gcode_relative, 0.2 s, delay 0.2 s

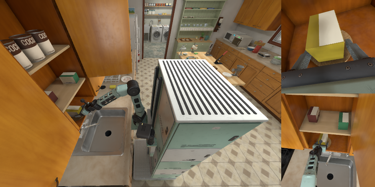R 775 -71 46, 88 -5 -47, -5 -100 0, 90. Camera 219 496 809, -1 -73 -69, -100 1 0

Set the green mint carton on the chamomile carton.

G91 G1 X-15.4 Y1.1 Z4.3 A0.0 B2.5 C0.0 S89.8
